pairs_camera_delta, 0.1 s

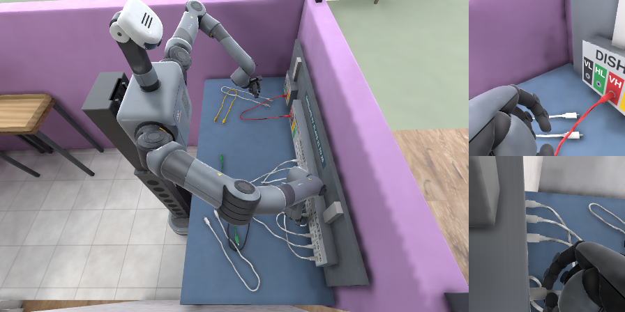R 286 251 915, 45 38 81, -46 87 -16, 0, tips 15 42 106, 25 57 110, 6 45 64, -14 43 56. L 135 -351 1213, 42 58 69, -11 80 -60, 6, tips 17 -31 108, 25 -62 109, 6 -44 75, -13 -41 67. Base. Camera 984, -4 -53 -85

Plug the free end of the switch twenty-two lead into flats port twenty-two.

R: position x=+3 y=-3 z=+1 rotation rx=+0.1 ry=+0.0 rz=-0.7 thumb thumb_x=+5 thumb_y=+11 thumb_z=-6 index index_x=-1 index_y=-16 index_z=-10 middle middle_x=+0 middle_y=+0 middle_z=+0 ring ring_x=+0 ring_y=+0 ring_z=+0 | L: position x=+2 y=-1 z=+2 rotation rx=-0.1 ry=-0.1 rz=+0.1 thumb thumb_x=+0 thumb_y=+0 thumb_z=+0 index index_x=+0 index_y=+0 index_z=+0 middle middle_x=+0 middle_y=+0 middle_z=+0 ring ring_x=+0 ring_y=+0 ring_z=-1 | base forward=+0 left=+0 turn_left=+0.0
